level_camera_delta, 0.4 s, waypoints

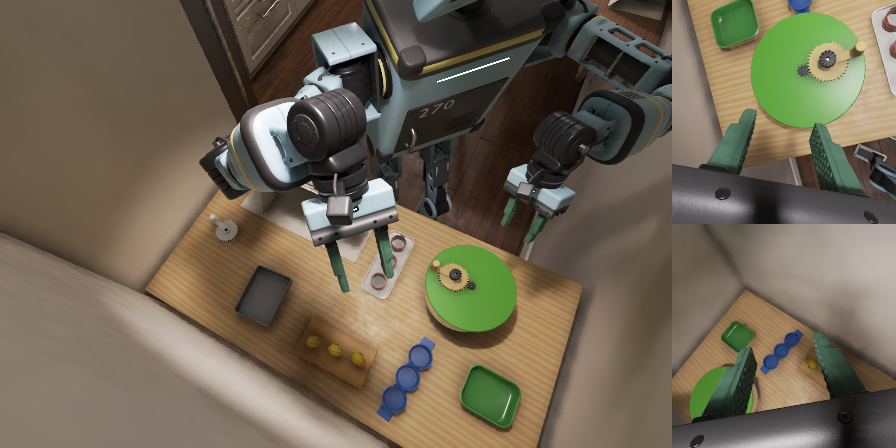R 8 492 145, 20 73 -65, -95 -1 -30, 53. L 333 727 308, -11 90 -42, -52 31 80, 50. Base. Camera 1047, -6 91 41, 100 7 0

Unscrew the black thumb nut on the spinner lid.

R512654518513482505497 L418573509492542490500 B500500500
